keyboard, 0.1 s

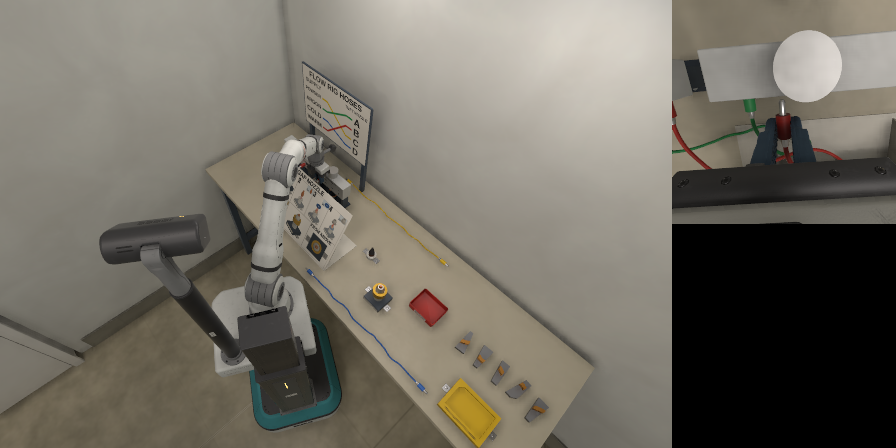R -64 1194 1086, 8 99 7, 66 0 -75, 14. Base. Camera 2195, 1 82 57, 100 -1 0

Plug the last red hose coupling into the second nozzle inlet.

> a1 f8 x14
